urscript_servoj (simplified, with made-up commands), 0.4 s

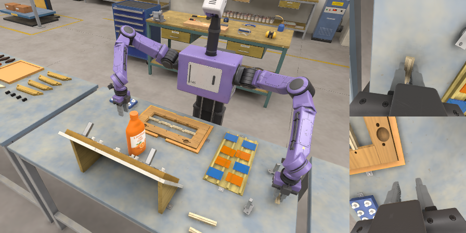R joints 154 61 15 116 -49 -79 -34, 438 -348 107, 0 0 -100, 100 -1 0, 35. L joints 126 53 16 72 -32 -70 17, 529 527 39, 0 0 -100, 6 -100 0, 15. Torso joints 801. Base. Camera 1219 345 865, -72 -34 -61, -45 89 4
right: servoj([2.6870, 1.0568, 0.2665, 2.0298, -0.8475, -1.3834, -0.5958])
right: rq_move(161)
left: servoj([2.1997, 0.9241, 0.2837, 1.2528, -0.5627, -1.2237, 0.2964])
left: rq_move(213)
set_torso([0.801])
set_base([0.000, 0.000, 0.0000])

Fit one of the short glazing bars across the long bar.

right: servoj([2.6835, 1.0549, 0.2686, 2.0276, -0.8470, -1.3821, -0.5968])
left: servoj([2.4682, 0.8899, 0.1766, 1.6381, -0.6736, -1.1814, 0.5680])
left: rq_move(255)
set_base([0.000, 0.000, 0.0003])
